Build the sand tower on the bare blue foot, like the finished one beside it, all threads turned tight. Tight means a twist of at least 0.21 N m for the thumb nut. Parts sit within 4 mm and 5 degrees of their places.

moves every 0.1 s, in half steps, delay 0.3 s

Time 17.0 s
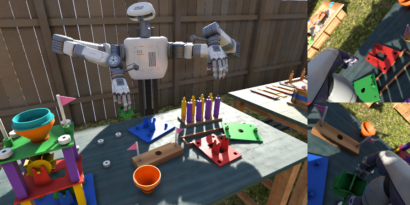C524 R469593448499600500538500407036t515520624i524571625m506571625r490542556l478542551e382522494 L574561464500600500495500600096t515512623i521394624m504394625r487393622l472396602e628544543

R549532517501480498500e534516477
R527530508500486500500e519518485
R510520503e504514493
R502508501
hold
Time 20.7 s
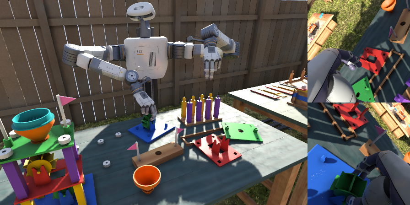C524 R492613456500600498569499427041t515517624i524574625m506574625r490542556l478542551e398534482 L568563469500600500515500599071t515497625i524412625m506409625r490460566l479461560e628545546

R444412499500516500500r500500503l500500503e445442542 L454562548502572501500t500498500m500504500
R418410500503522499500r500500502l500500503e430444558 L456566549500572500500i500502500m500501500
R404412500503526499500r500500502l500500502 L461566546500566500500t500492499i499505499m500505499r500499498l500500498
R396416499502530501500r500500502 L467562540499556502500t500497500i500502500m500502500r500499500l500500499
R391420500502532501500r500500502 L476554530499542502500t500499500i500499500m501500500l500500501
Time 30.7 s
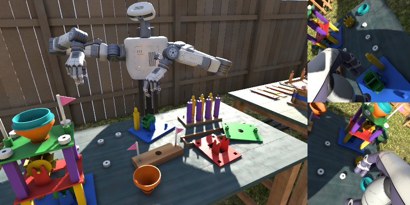C524 R415561455501600500505500400052t515513624i524580625m506580625r490540566l479539560e353528536 L503584469500600499583501556044t515483624i524424625m506424626r490459564l478460558e597560499

L633506556502522501500e588470649
L632512555500520500500e575456657
L622520552500518500500
L611526549501516498500
L589534538503512499500
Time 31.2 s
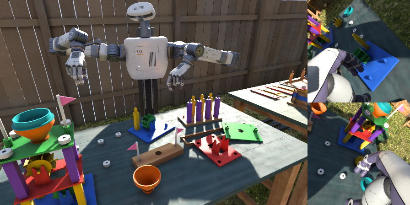C524 R415561455501600500505500400052t515513624i524580625m506580625r490540566l479539560e353528536 L534583482500600500592500540044t515483624i524424625m506424626r490460566l479460559e622556530

L569540528502510501500
L543540517
R500500500 L524534510500504500500
L510520503
hold
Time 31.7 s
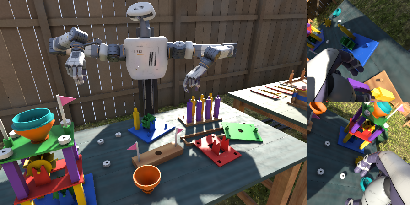C524 R415561455501600500505500400052t515513624i524580625m506580625r490540566l479539560e353528536 L557590492499600500596501530044t515483624i524424625m506424626r490460566l479460559e630545560

hold
hold
L498524499501504498500t500495500i500505500m500505500
L498550499501506498500
L498566499t500495500m500505500
L501562498t500495500i500505500m500506500
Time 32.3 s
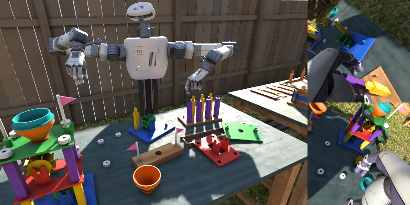C524 R415561456500600500505500400052t515513624i524580625m506580625r490540566l479539560e353528536 L559594493500600500596500528044t515482624i524424625m506424626r490460566l479460559e631544563

L500548500t500496500m500505500
L500534500t500496500i500505500m500506500
L500518500t500495500i500505500m500506500
Lt500495500i500505500m500506500
Lt500495500i500505500m500506500
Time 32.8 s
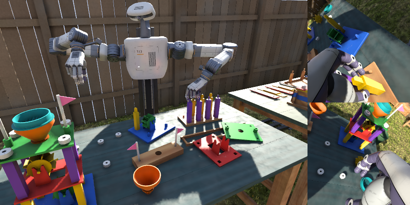C524 R415561455500600500505500400052t515513624i524580625m506580625r490540566l479539560e353528536 L559607493500600501597500526027t515475625i524432625m506433626r490460566l479460559e630547561

Lt500500499i500503500m500501500
Lt501492498i499502499m500503498
Lt501484495i499505498m499506496r500500497l500500498
Lt502479494i499507497m499509496
L499494502t501481494i499508497r500500497l501500497
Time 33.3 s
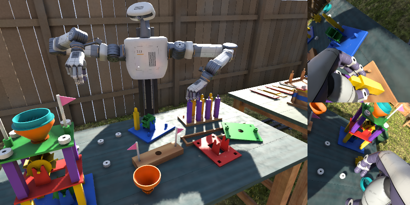C524 R415561456500600500505500400052t515513624i524580625m506580625r490540566l479539560e353528536 L559609493500600500597500526020t515473625i524438626m507438626r490460566l479460559e630547560

L499486502i499509497r500500497
L498474499m500510496l501499498
L499462497r500500497l500500498
L490448491500498500500
L474436477500496500500r500499497l500500498
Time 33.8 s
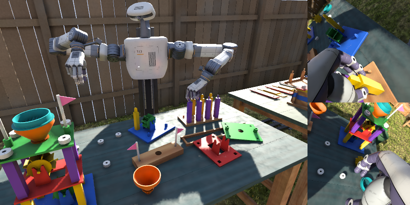C524 R415561455500600500505500400052t515513624i524580625m506580625r490540566l479539560e353528536 L559607493500600500597500526017t515470624i524437625m506438625r490460562l479460556e630547561

L448430459500492500500
L425428439500486500500
L408432425500480500500r500499498l500499498e469540371
L398440418500476500500e453528356
L392450416500476500500
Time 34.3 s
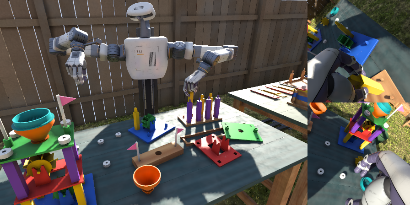C524 R415561456500600500505500400052t515513624i524580625m506580625r490540566l479539560e353528536 L552593487500600500596500530017t515470624i524438625m507438625r490459558l479460553e630549555

L389460413500474500500r500499499l500499499
L389470413500472500500
L387482411497472501500
L387496411497474501500
L389514411497476501500
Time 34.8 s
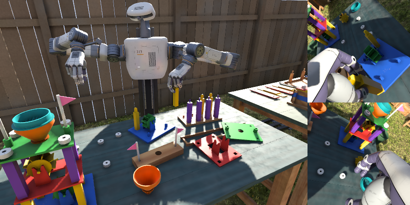C524 R415561455500600500505500400052t515513624i524580625m506580625r490540566l479539560e353528535 L527580467501600501588499548017t515470624i524438625m507438625r490458556l478458551e617556521

L397538420500478500500
L411562430500480500500
L433578446498486499500
L459584464497492501500e464536489
L481576481e485534502
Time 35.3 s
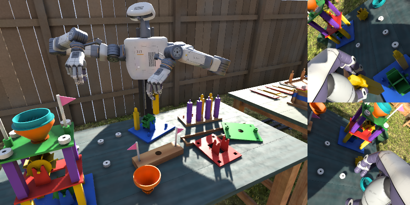C524 R414561455500600500505500400052t515513624i524580625m506580625r490540566l479539560e353528535 L500583446500600501576499565017t515470624i524438625m507438625r490458556l478458551e593557496

L494562492e494526505
L498540499
L500520500
hold
hold
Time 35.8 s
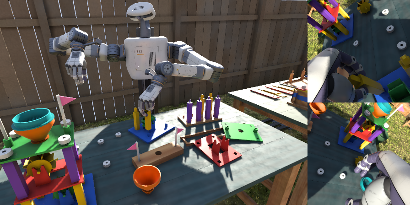C524 R415561455500600500505500400052t515513624i524580625m506580625r490540566l479539560e353528536 L492600440500600500573500569017t515470624i524438625m507438625r490458556l478458551e583565492

hold
L502500501500502500500t503482495r499499500
L502502501500504500500
L502516501500504500500
L502528501
L500532500
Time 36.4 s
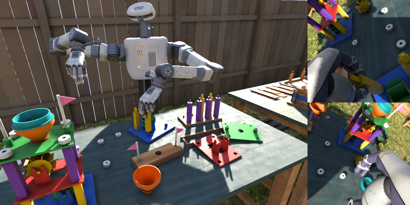C524 R415561455500600500505500400052t515513624i524580625m506580625r490540566l479539560e353528536 L492601440500600500573500568017t515470624i524438625m507439625r490457556l478458551e584566492

L501526498
L500520500
L500514500
L500510500
L500508500
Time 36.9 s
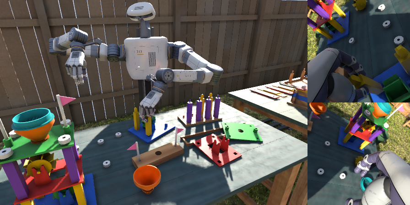C524 R415561455500600500505500400052t515513624i524580625m506580625r490540566l479539560e353528536 L493607440500600500574500567017t516470624i524438625m507439625r489457556l478458551e584569493

hold
Lt501482494
hold
hold
Lt501491498i499504499m499505498
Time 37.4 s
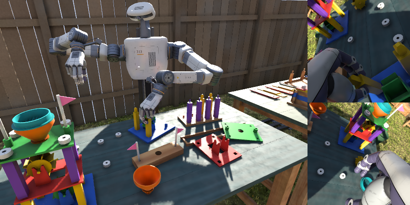C524 R415561455500600500505500400052t515513624i524580625m506580625r490540566l479539560e353528536 L493609440500600500574500567017t516470624i524438625m507439625r489457556l478458551e584570494

L500498500t501500500i500501500m500501500
L500494500t500502500i500498500m500498500
L500488500t500504500i500496500m500496500
L500466500t500509500i500489500m500488500r500501502l500501501
L502444501500502500500t500511499i500489500m500487499r500500504l501503503
L512422508500510500500t500507500m500491500r500501505l500501504
L530416520500522500500r500501503l501501503
L562422542500540500500r501503504l501501506
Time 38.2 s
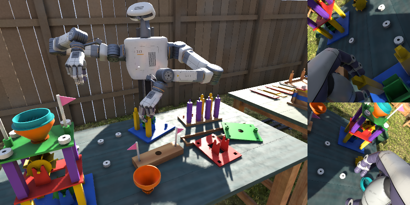C524 R415561455500600500505500400052t515513624i524580625m506580625r490540566l479539560e353528536 L492605440500600500574500567033t516477625i524430625m507430626r490458557l478459551e584569493

L591438564500558500500r500502504
L609456575500570500500r500501504
L610468578502576501500
L606480577503578499500
L603486574503578499500r500500501e552492549
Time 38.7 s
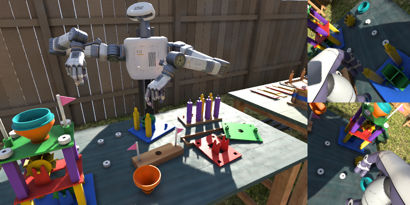C524 R414561455501600500505500400052t515513624i524580625m506580625r490540566l479539560e353528536 L506587449500600499591500542043t515482625i524425625m507424626r490460564l479461559e594561497

L600492571502580501500e543492545
L600494569502580501500
L602498571503580499500
L602504571503578499500
L603508574503578499500
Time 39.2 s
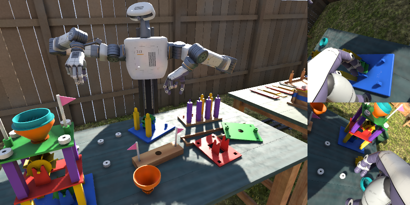C524 R414561455501600500505500400052t515513624i524580625m506580625r490540566l479539560e353528536 L531582467499600499598500478043t515482625i524425625m507424626r490460566l479461559e609559510

L607512575503578499500e533490548
L607518575501574498500e541472559
L603528572501568498500e543462565
L587534563503554499500e534474561
L571540549503542497500e523488549
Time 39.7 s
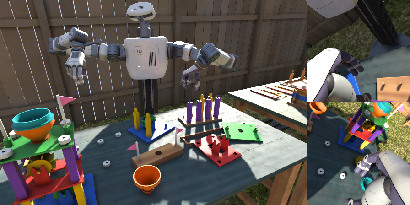C524 R415561455501600500505500400052t515513624i524580625m506580625r490540566l479539560e353528536 L555583485499600499564500423043t515482625i524425625m507424626r490460566l479461559e617558521

L543540530503528499500
L522536515501518498500
L509522505
L504510501501504498500
hold
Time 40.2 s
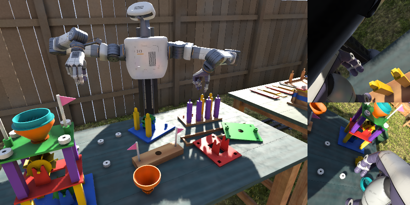C524 R415561456500600500505500400052t515513624i524580625m506580625r490540566l479539560e353528536 L572592497499600500531500405043t515482625i524425625m507424626r490460566l479461559e624553535

hold
hold
L498524499500496500500t500494500i500504501m500506500
L498548499500494500500
L500564500i500505500m500506500
L501562498t499495500i500507500m500506500
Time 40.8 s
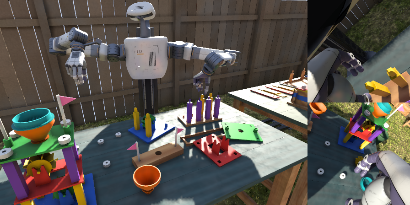C524 R415561455500600500505500400052t515513624i524580625m506580625r490540566l479539560e353528536 L573594497500600500529500404043t515482625i524425625m507424626r490460566l479461559e624554535

L500550500t499495500i500507500m500506500
L500534500t500495500i500506500m500506500
L500516500t500495500i500507500m500506500
L500506500t500495500i500507500m500506500
Lt500499499i500502499m500501499
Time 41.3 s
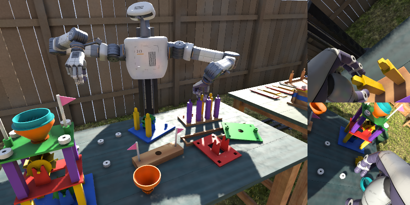C524 R415561455500600500505500400052t515513624i524580625m506580625r490540566l479539560e353528536 L573607497500600500531500405024t515473625i524434626m507435626r490460566l479461559e624558536

Lt501491497i499503498m500503498r500500499
Lt502484495i498506497m499506497r500500497l500500498
Lt502479493i498509497m499509496l501500497
Lt502481494r500500497
L500494500i499510497r500500497l501499497
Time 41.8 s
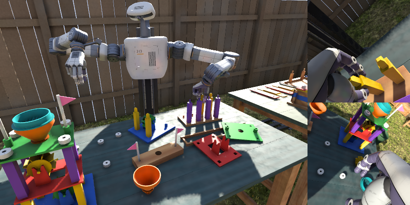C524 R415561455500600500505500400052t515513624i524580625m506580625r490540566l479539560e353528536 L573609497500600500531500405019t515471624i524438625m507438625r490460565l479461559e624558536

L500486500r500500497
L500476500r500500497l500500498
L498468499r500499497l500500498
L487456496500496500500
L467448492500494500500t501482494r500499498l500499498
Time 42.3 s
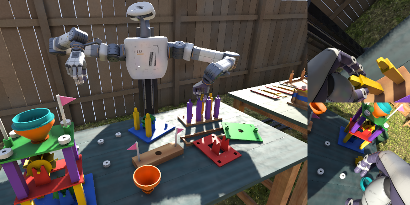C524 R415561455500600500505500400052t515513624i524580625m506580625r490540566l479539560e353528536 L573607497500600500531500405017t515470624i524438625m506439625r490460561l479460555e624558536

L438446485500490500500e483496455
L407452477500486500500e472500435
L383462472500480500500r500499499l500499499e460506421
L371474471500478500500e447510413
L367482469499476502500
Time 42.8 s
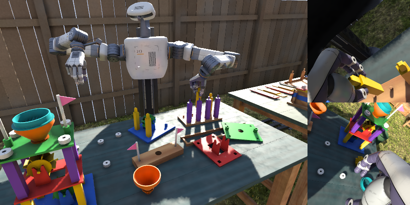C524 R415561456500600500505500400052t515513624i524580625m506580625r490540566l479539560e353528536 L565596495500600500536500407017t515470624i524438625m506438625r490459558l478460552e623556532

L365490469499476502500t502482495r499499499l500499499
L366498467499474502500
L366506467500474500500e419512423
L372514469499476502500e422512434
L379520471499480502500e423512443
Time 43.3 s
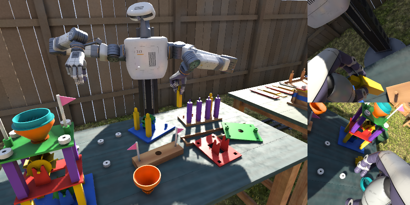C524 R415561455500600500505500400052t515513624i524580625m506580625r490540566l479539560e353528535 L534591488501600500552500415017t515470624i524438625m506439625r490458556l478458551e610559511

L398528477499484502500e432516456
L420534482499488502500
L446538485497492501500
L469536491497494501500
L487526496
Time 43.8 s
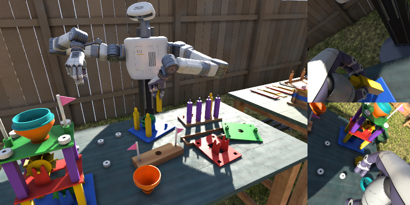C524 R414561455500600500505500400052t515513624i524580625m506580625r490540566l479539560e353528536 L505595481501600501566500425017t515470624i524438625m506439625r490458556l478458551e591562495

L496514499
hold
hold
hold
hold
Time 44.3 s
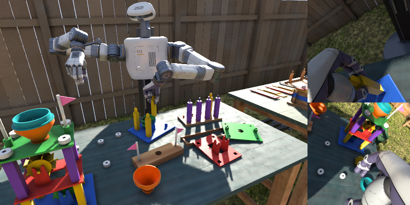C524 R415561455500600500505500400052t515513624i524580625m506580625r490540566l479539560e353528536 L499601480500600500569500427017t515470624i524438625m506439625r490458556l478458551e585565493

L501502503501502498500
L501516503
L499528502
L500532500
L500526500
L500520500
L500514500
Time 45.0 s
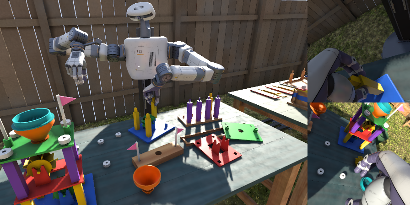C524 R414561455500600500505500400052t515513624i524580625m506580625r490540566l479539560e353528536 L499605480501600500568499427017t515470624i524438625m506439625r490458556l478458551e585567493

L500508500
L500506500
hold
hold
hold
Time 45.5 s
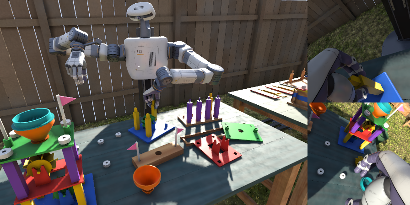C524 R415561455500600500505500400052t515513624i524580625m506580625r490540566l479539560e353528536 L499609480501600500568499427017t515470624i524438625m506439625r490458556l478458551e585569494

Lt501491498i499505499m500504499
L500498500t500499500i500501500m500501500
L500494500t500502500i500498500m500498500
L500488500t500504500i500496500m500496500
L500468500t500509500i500488500m500488500r500501502l500501501
L502446501t500511500i500488500m500487500r501503503l501503503
L515420505500502500500t500507500m500491500r500501506l500501504e513458493
L539410510502504501500r500501504l501501503e529452503
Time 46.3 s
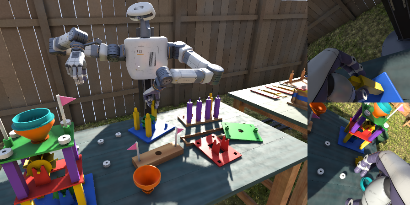C524 R415561455500600500505500400052t515513624i524580625m506580625r490540566l479539560e353528536 L499608480501600500568499427022t514473625i524436625m506436625r490458556l478458551e585569494

L578418518502508501500r500500503l501501505e557456524
L611438528500510500500r500500502
L632458533500514500500t501500500r500500502l500500504
L638470534500516500500r500500502l500500502
L640480535503516499500r500500502
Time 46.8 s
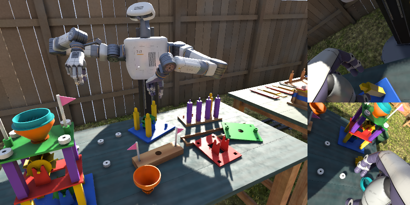C524 R414561455501600500505500400052t515513624i524580625m506580625r490540566l479539560e353528536 L506590482500600500566500425044t514482625i524424626m506424625r490460562l478461556e590560495

L639486537503516499500r500500502e583478591
L640494535503516499500
L642498535500518500500
L642506535500518500500
L640512535501516498500
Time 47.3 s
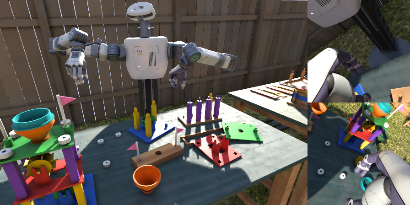C524 R415561455501600500505500400052t515513624i524580625m506580625r490540566l479539560e353528536 L539583490500600500556500417044t515483625i524424626m506424625r490460565l479461559e612556513

L632520533503514499500e541476598
L623526530503512499500e532464587
L599534524501510498500e522468572
L576540519501508498500
L549540511
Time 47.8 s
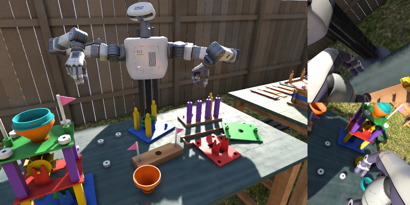C524 R415561455501600500505500400052t515513624i524580625m506580625r490540566l479539560e353528536 L573584499500600500545500411044t515483625i524424626m506424625r490460566l479461559e626551539

L527536506
L510522501500502500500
hold
hold
hold
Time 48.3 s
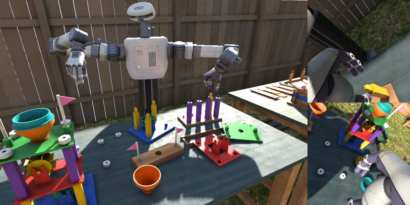C524 R415561455500600500505500400052t515513624i524580625m506580625r490540566l479539560e353528536 L590593503500600500540500408044t515483625i524424626m506424625r490460566l479461559e629547551

L489500495499506497500
L481504492499512497500
L481524492498512499500
L489548495500508500500
L496562499
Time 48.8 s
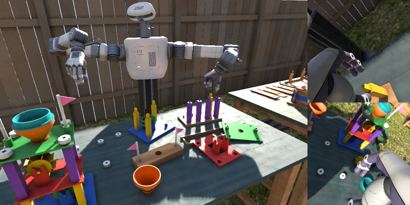C524 R415561456500600500505500400052t515513624i524580625m506580625r490540566l479539560e353528536 L589594502500600500537500407044t515483625i524424626m506424625r490460566l479461559e629547550

L500562500
L500546500
L500530500
L500514500
hold
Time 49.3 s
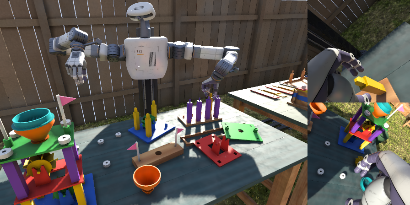C524 R415561455500600500505500400052t515513624i524580625m506580625r490540566l479539560e353528536 L587606502501600500532500405044t515483625i524424626m506424625r490460566l479461559e628551547

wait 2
L500502500t500495500i500505500m500505500
hold
Lt500495500i500506500m500505500
Lt500495500i500506500m500505500
Lt500495500i500506500m500505500
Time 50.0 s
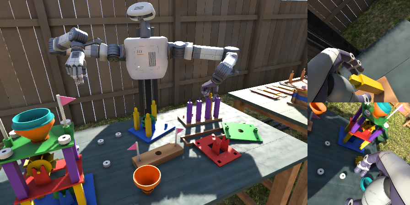C524 R415561455500600500505500400052t515513624i524580625m506580625r490540566l479539560e353528536 L587609502501600500533499405042t515482625i524425626m506425625r490460566l479461559e628551547

Lt500495500i500506500m500505500
Lt500495500i500506500m500505500
Lt500495500i500506500m500505500
Lt500495500i500506500m500505500
Lt500496499i499502499m500502499
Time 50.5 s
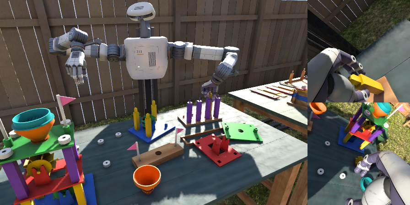C524 R415561455500600500505500400052t515513624i524580625m506580625r490540566l479539560e353528536 L587609502501600500533499405025t515474625i524435626m506434625r490460566l479461559e628551547

Lt501489497i499505498m500504498r500500499l500499499
Lt501482494i498508497m500507496r500500497l501500497
Lt501480493i498510496m499508496l501499497
L500496500i498511496m499509496r500500497
L500486500t502481494r500500497l501500498
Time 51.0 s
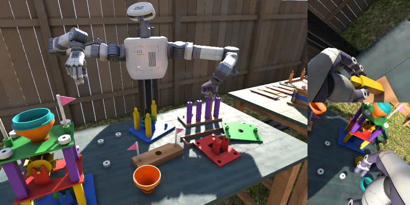C524 R415561455500600500505500400052t515513624i524580625m506580625r490540566l479539560e353528536 L587609502501600500533499405019t515471625i524439626m506437625r490460566l479461559e628551547

L500474500l500500498
L498462499m500509497r500500497l500500498
L482452497
L456444493i498510497r500499497l500499498
L422444482
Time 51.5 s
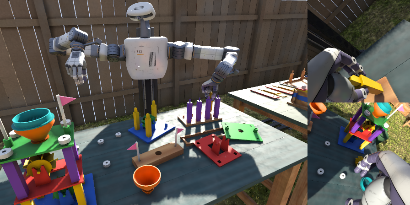C524 R415561455500600500505500400052t515513624i524580625m506580625r490540566l479539560e353528536 L587606502501600499532499405017t515470624i524439625m506438625r490460561l479461555e628551547

L394452471e473508416
L374462461500496500500i499511497r500499499l500499498e462510398
L366472452500488500500e450510390
L369482443501480503500
L371492435501474503500r499499499
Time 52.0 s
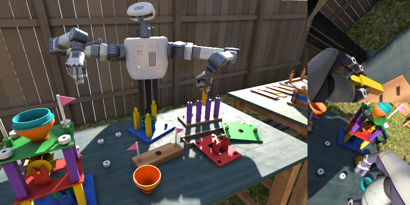C524 R415561456500600500505500400052t515513624i524580625m506580625r490540566l479539560e353528535 L574594498501600499532499405017t515470624i523439626m506438625r490459558l479459553e626551537

L374500427499470502500
L376506420499468502500
L386514416499468502500e422508421
L396522416499470502500e425506433
L415532423497476501500
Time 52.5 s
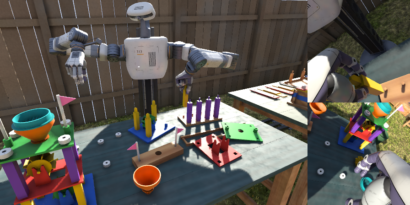C524 R415561455500600500505500400052t515513624i524580625m506580625r490540566l479539560e353528535 L543590484501600500547500412017t515470624i524439626m506438625r490458556l478458551e611555511

L435540434497482501500
L458542452497486501500
L478540470497490501500
L492530485
L497516495500498500500
